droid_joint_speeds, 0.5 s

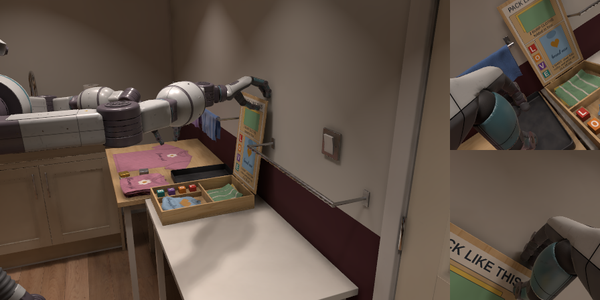R joints 115 -1 -89 58 4 -46 87, 1031 266 1255, 77 17 -62, 60 14 79, 42, tips 21 27 153, 30 89 154, 6 89 154. L joints 9 78 16 118 57 -53 37, 648 509 1042, 22 -5 -97, -97 -8 -21, 42, tips 21 -27 153, 30 -89 155, 6 -89 155. Torso joints 476. Base. Camera 693 -1215 1543, 12 94 -31, 99 -13 -1

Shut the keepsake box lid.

[-0.03, 0.01, 0.00, 0.02, -0.04, -0.01, 0.02, 0.65, 0.000, 0.000, 0.000, 0.000, 0.000, 0.000, 0.000, 0.000, 0.000, 0.00, 0.00, 0.00, 0.00, 0.00, 0.00, 0.00, 0.65, 0.000, 0.000, 0.000, 0.000, 0.000, 0.000, 0.000, 0.000, 0.000, 0.000, 0.000, 0.000, 0.000]
